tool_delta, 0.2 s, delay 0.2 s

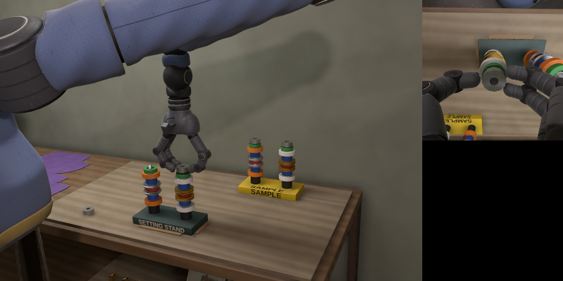R -96 429 1152, 0 100 -1, -87 0 50, 35, tips 0 -30 159, 15 28 160, -15 28 160. Base. Camera 612, -1 29 96, 100 5 0

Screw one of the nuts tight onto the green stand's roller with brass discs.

R499501499500499414499t500501500i500499500m500500500 B500500500
